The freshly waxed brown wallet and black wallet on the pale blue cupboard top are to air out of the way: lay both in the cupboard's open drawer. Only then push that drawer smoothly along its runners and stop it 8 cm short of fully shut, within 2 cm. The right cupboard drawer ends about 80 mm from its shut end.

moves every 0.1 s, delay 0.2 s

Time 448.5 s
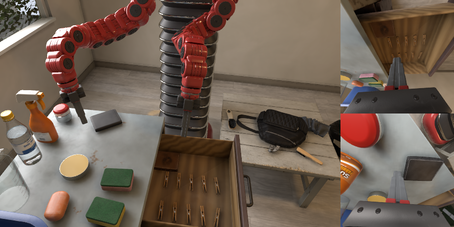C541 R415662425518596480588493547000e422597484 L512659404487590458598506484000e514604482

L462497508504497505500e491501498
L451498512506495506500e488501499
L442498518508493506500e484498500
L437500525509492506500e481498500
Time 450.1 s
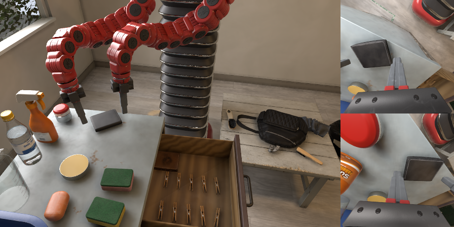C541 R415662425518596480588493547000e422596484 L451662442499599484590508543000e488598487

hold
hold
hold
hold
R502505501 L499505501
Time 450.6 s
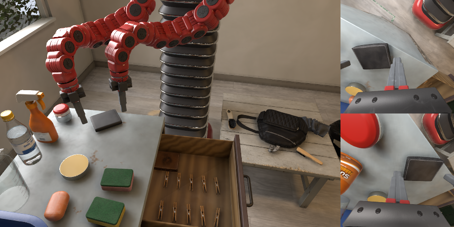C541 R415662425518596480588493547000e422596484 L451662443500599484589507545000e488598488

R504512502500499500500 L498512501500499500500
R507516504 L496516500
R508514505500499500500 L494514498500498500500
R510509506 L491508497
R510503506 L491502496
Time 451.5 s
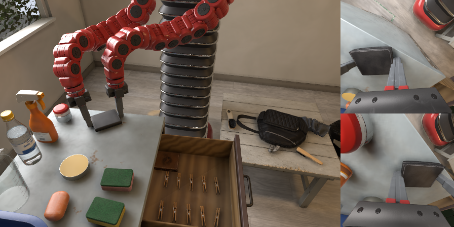C541 R419668427517596480588494548000e424601488 L447669442502599485588505547000e486597481

hold
hold
R509489501 L498488497499501502500
R514480500501500498500 L504478495499502502500
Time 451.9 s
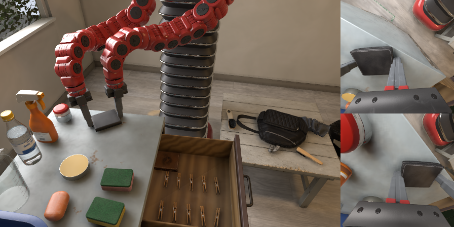C541 R419668427517597480588495548000e423602488 L447669442502599485588505547000e486598481

R528479498500503498500 L518477490499505502500
R542487496501506498500 L534485486499508502500
R553494494501508498500e517502497 L546493482499509502500e522510507
R556498493501508497500e520503493 L550496479499510502500e522505506
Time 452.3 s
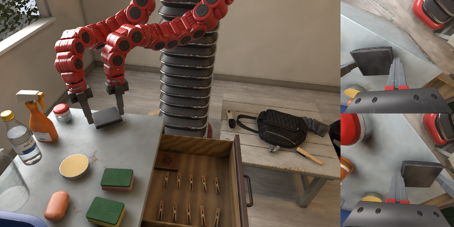C541 R424663426516596479589496545000e424600489 L452663440502599485590505543000e489599484

R557499493501508497500 L550497479499510501500e519498504
R558499492501508497500 L550497480499510501500e518496502
R558499493501509497500 L549497480499510501500e517493498
R559499492501509498500 L550498480499510501500e518497494
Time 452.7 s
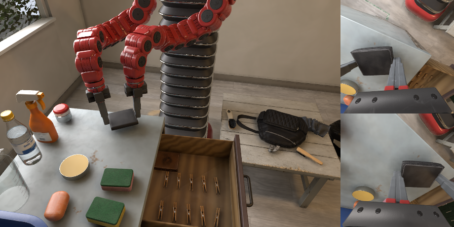C541 R442662423513596477594496534000e432601487 L472662433499599486595506532000e497600486

R559499492501509498500 L550497480499510501500e519501489
R559499492501509497500 L550498481499510501500e520503486
R559498492500508497500 L550498481499510501500e520500484
R559498492500508498500 L549499481499511501500
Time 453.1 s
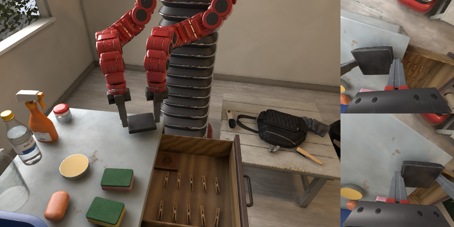C541 R461662419509597476598496521000e443604482 L492662425497599486598506520000e504600483

R560498491500509498500 L549498481500511501500e524500478
R561497491500509497500 L549497481500510502500e526498476
R561497491500509497500 L550498481500510502500e528498475
R561498491500509498500 L549498481500510502500e530498474
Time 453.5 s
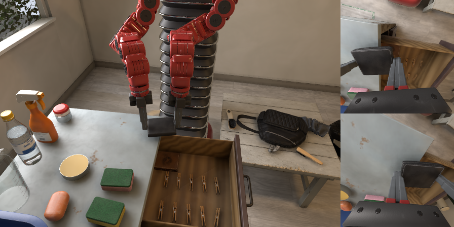C541 R481662416507597475600495508000e458605476 L512662418496599486600505507000e513600475

R561498491499509498500 L549498481500511501500e532498472
R560500492499509498500 L548500482500511502500e535500473
R555508493499507498500 L542509484500510502500e535506478
R546518494499506498500 L533519487500508502500
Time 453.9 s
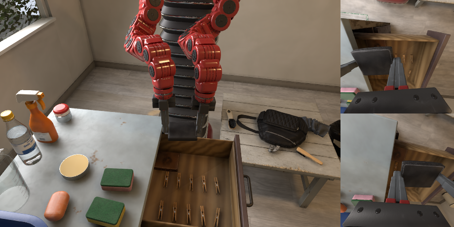C541 R498662412504597475600495497000e471605472 L530662411494599487600505496000e521600468

R531524497 L518524492
R518522500499501498500 L506523498
R509513501 L497513501499501502500
R506504501 L494505502
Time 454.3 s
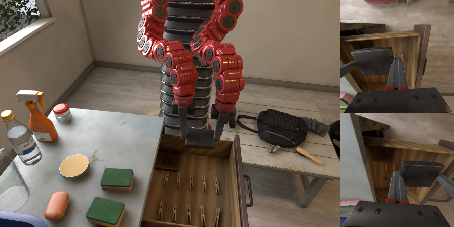C541 R514670410502597475599495488000e488608470 L545670405493599488599505486000e534605461

hold
hold
hold
R505511500 L494511502
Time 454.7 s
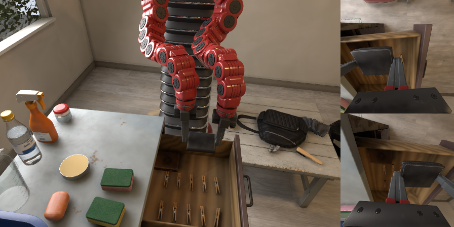C541 R514672410502597474599495488000e488609470 L546672406493599487599505486000e535606461

R505525501 L494525502
R506539502 L494539503
R506545501 L494546503
R506549501 L494550503
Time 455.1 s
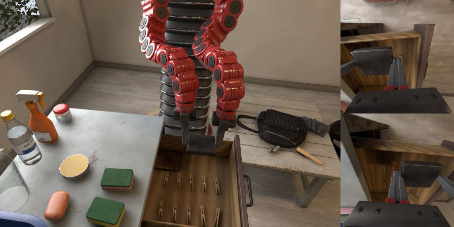C541 R514679410502597474599495488000e490612471 L546679405493599487599505486000e537610462

R506548501 L493549503
R506540501 L494542503
R506532502 L493533502
R506522502 L494523502
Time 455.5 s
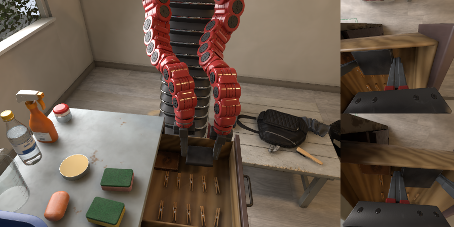C541 R514698409502597475599495488000e496617471 L546698405493599488599505486000e543618462

R506515501 L494515503
R506507500 L494507502
hold
hold
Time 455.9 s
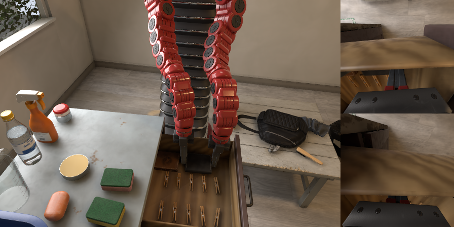C541 R514707410502597474599494488000e499618470 L546707406493599488599505486000e546621461

R500498502 L499499501
R495495502 L504496500
R494482501499500499500 L506485498499501502500
R494467499498500500500 L505472497498501501500
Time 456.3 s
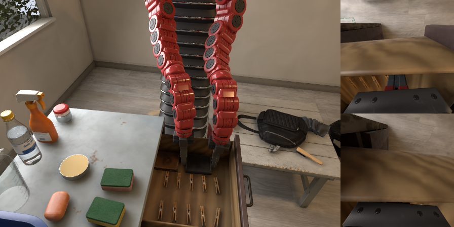C541 R514707410503596474599494488000e498619471 L546707406492599487599506486000e547621461

R498451497496500500500 L502456495497500500500
R497444496496500500500 L499447495497500500500e480477502
R498439495495500500500e480482500 L500442492495500500500e481474500
R495438493493500501500e480480499 L502442489494500501500
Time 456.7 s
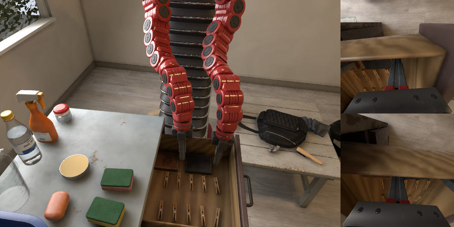C541 R513693409503595470599494488000e489618474 L548696404491598484599507485000e542616463

R493437492489500502500 L507443481493500501500
R487440492487500502500 L513448475492500501500
R475449494488500502500 L525460469492500501500
R460461497490500502500 L535474467493501502500
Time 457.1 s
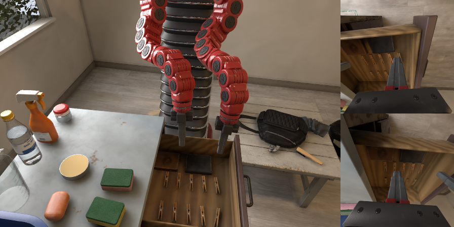C541 R511670407501591459599494489000e481611476 L549674399489596476599507485000e539607461

R447477500493500501500 L544486465495501502500
R440490503 L548494466496501502500
R437496505498500500500e450495517 L544507470497500502500
R437497505498500500500e452494518 L535518475497500502500
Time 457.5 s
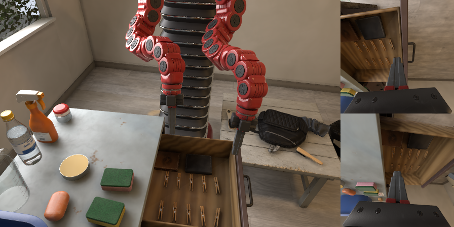C541 R496657406500586448599494490000e465609481 L563666386487594469598508483000e555604452

R438498506e455494519 L519531485
R442499506498500500500 L505538493498500501500
R453498505 L495535499
R465498504 L496526500
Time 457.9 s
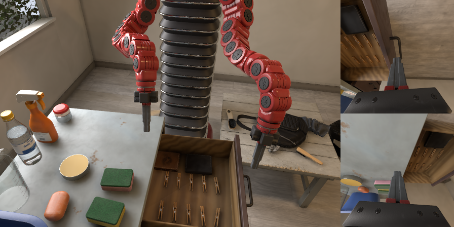C541 R475656408500585447599494490000e451607487 L574673378486593467598509483000e569605448

R481498503 L498514500
hold
hold
hold
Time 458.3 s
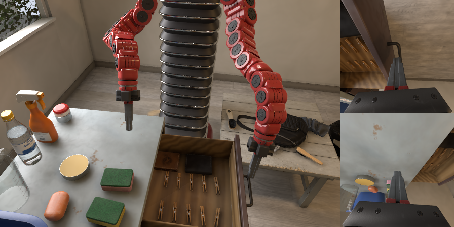C541 R461656409500584446599494490000e442607492 L572684377485593467598510483000e573608448

hold
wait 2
R499499501 L498498501
hold
hold
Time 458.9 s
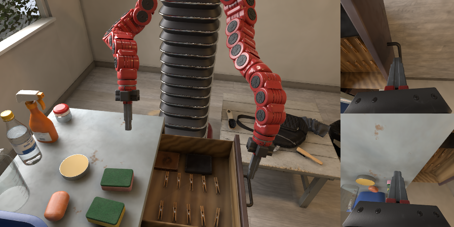C541 R461656409500584445599494490000e442607492 L572685377485593466598510483000e572609448

hold
L494499501
L488499502
L483499503
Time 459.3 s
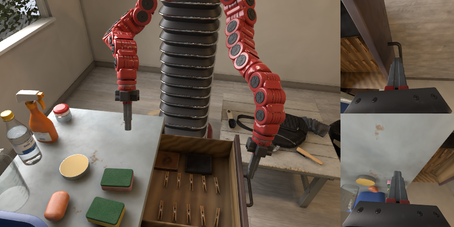C541 R461656409500584445599494490000e442607492 L572684377485593466598510483000e572609448

L482498504
L478498504
L470499505
L462499506
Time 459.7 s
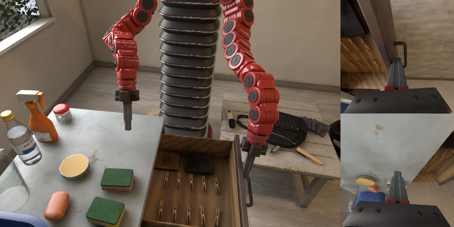C541 R461656409500584445599494490000e442607492 L567684378486593466598509483000e567610449

L457500507
R499499501 L456500507
L457500506
L457500506
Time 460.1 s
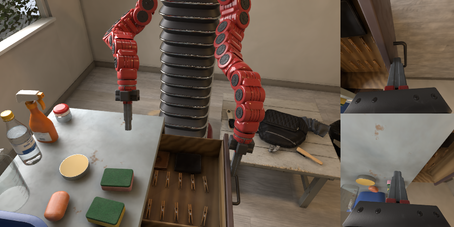C541 R461656409500584445599494490000e442607492 L553684380486593466598508483000e555611452

Re501500498 L456500506e478496503
R499500500 L456500506
L457500507
L457499507
